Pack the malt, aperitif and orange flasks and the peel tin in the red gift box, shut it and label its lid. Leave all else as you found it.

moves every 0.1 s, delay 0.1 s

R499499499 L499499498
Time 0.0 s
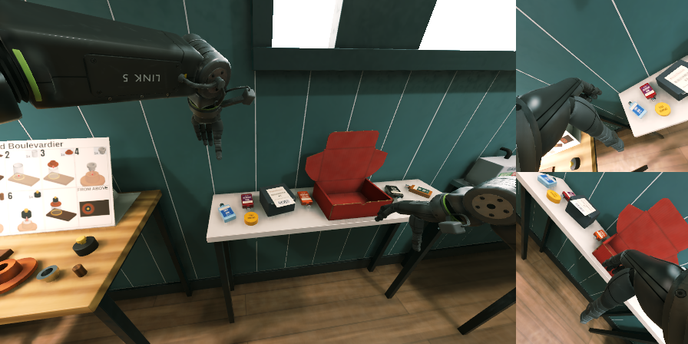C530 R593586329500600500468500595081t513490603i518589604m503590605r489590602l476588586e624576245 L475539355500600500532500405080t513510603i518411604m503410605r489410602l476412586e443499268 E481530

R499498499 L499498498
R499494499e500495500 L499494499e501495501
R500488499e500489500 L499488499e501490501
R500481498e500482499 L500482499e501482501
R500476498e500476499 L500476498e501477501
R499470498e500472501 L500470498e501474501
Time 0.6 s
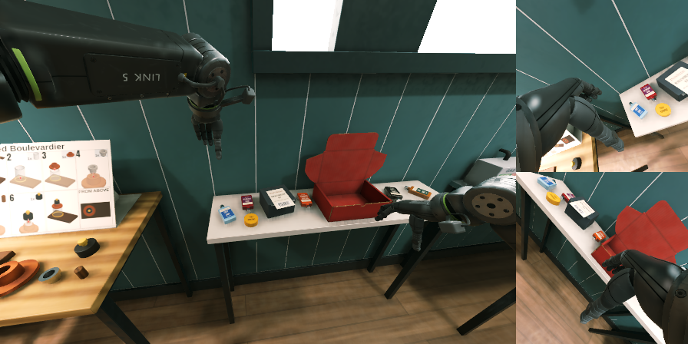C530 R593586329500600500468500595081t513490603i518589604m503590605r489590602l476588586e624576245 L475539355500600500532500405080t513510603i518411604m503410605r489410602l476412586e443499268 E481530

R499465499e501470503 L499465498e502473501
R499466499e501471503 L499466498e502473501
R499469499e500472502 L499469498e502473501
R500471499e500473501 L499472498e501473501
R500472499e500472500 L499472499e501473501
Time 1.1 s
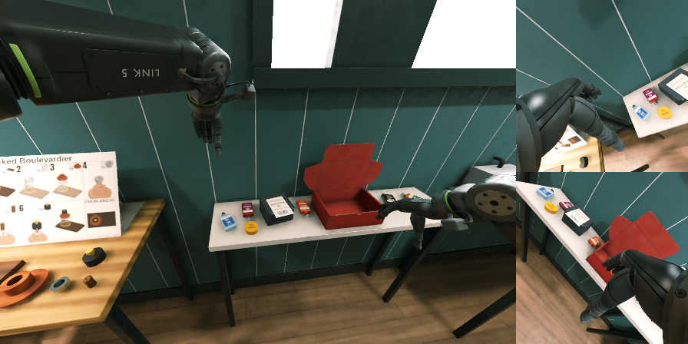C530 R593585329500600500468500595081t513490603i518589604m503590605r489590602l476588586e624575246 L476537355500600500532500405080t513510603i518411604m503410605r489410602l476412586e443499268 E481530

R499471499e500472500 L499472499e501473501
R499471498e500471500 L499471499e501473501
R499472498e500472500 L499472498e501473501
R499472498e500473500 L499472498e501473501
R499472499e500473500 L499472498e501473501
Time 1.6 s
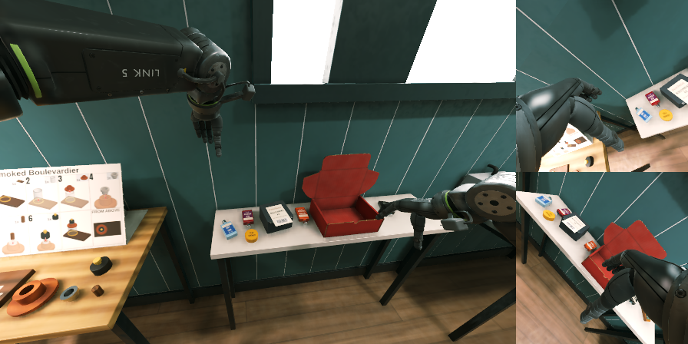C530 R593585329500600500468500595081t513490603i518589604m503590605r489590602l476588586e624575246 L475537355500600500532500405080t513510603i518411604m503410605r489410602l476412586e443499268 E481530

R500471499e500472501 L499471498e501473501
R500471499e500472501 L499472498e501473501
R500472499e500473500 L499473498e501473501
R499472498e500473500 L499472498e501473501
R499472498e500473500 L499472498e501473501
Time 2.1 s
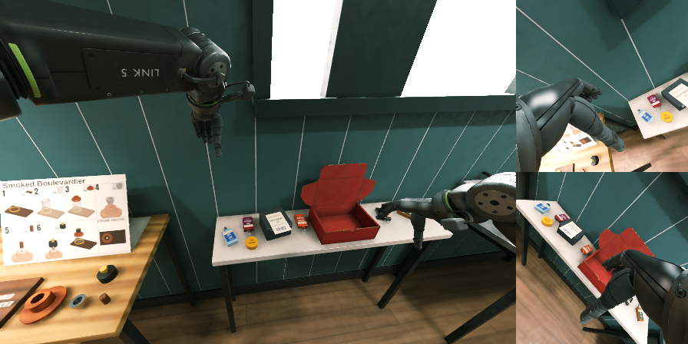C530 R593584329500600500468500595081t513490603i518589604m503590605r489590602l476588586e624575246 L475537355500600500532500405080t513510603i518411604m503410605r489410602l476412586e443499268 E481530

R499472498e500472500 L499472498e501474501
R499473499e500473500 L500474498e501474501
R499474499e500473500 L500474499e501474501
R499477499e500474498 L499477499e500473501
R499481498e500477497 L499482498e500477501
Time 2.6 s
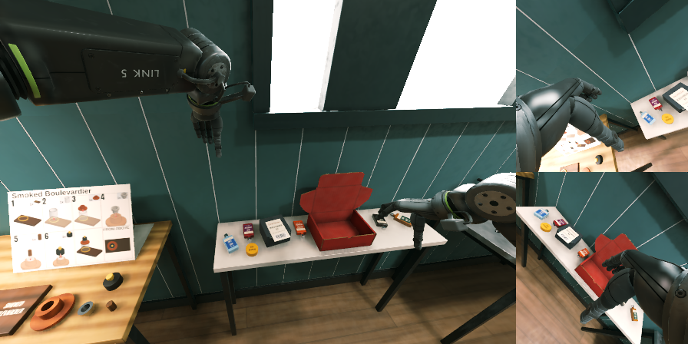C530 R593585329500600500468500595081t513490603i518589604m503590605r489590602l476588586e624575246 L476537355500600500532500405080t513510603i518411604m503410605r489410602l476412586e443499268 E481530

R499487498e500485498 L499488498e500485501
hold
hold
hold
hold
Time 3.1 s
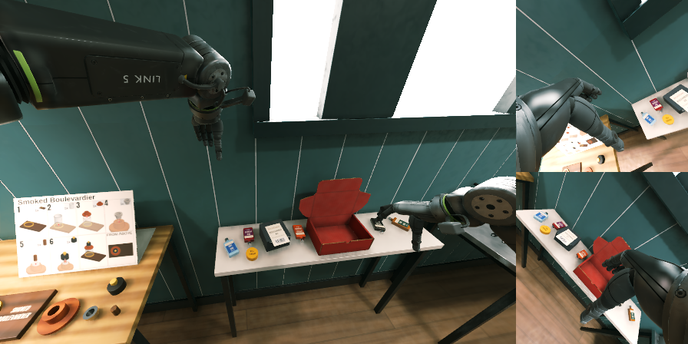C530 R593586329500600500468500595081t513490603i518589604m503590605r489590602l476588586e624576245 L475539355500600500532500405080t513510603i518411604m503410605r489410602l476412586e443499268 E481530

hold
R496513495503494502500t500502501i500498501m500498500r500498500l500499501
R491530492506488504500t500505501i500495501m500495500r500495500l500497502
R483549488509481507500t500504501m500495500r500495500
R475560486511477508500t500506500i500495500m500495500r500495500l500497502e480538467
R463565485512474509500t500503500m500499500r500496500l500496502e474545472
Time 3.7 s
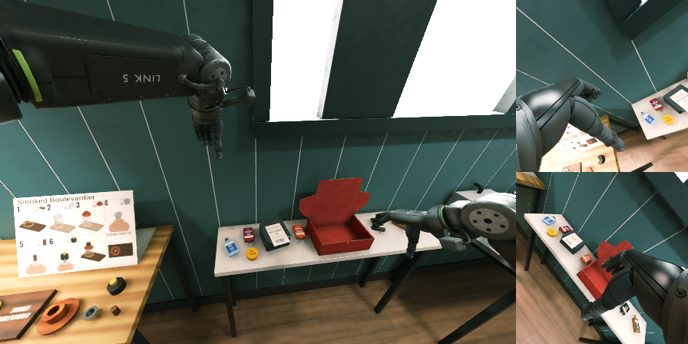C530 R590595328496600504457494590078t513494604i518584605m503585605r490585602l476585587e622581239 L475539355500600500532500405080t513510603i518411604m503410605r489410602l476412586e443499268 E481530

R451564485512474510500t500511501i500495501m500497500r500497500
R441559485511476509500t500501500i500499500l500499500
R436554485510479508500l500499500
R433551484508481507500m500499500
R433548483507483506500l501498501
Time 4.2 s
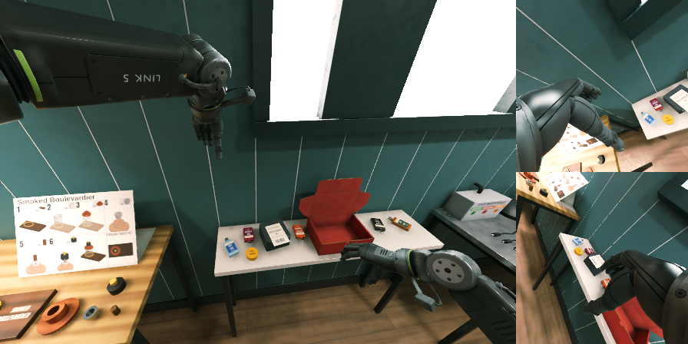C530 R570621323480597516431475568068t513500605i518580605m503581605r490581602l476581589e612597230 L475539356500600500532500405080t513510603i518411604m503410605r489410602l476412586e443499268 E481530

R441541484506486505500
R451533487505489505500
R464524490504491503500l500501500
R474517493503494502500
R485509495
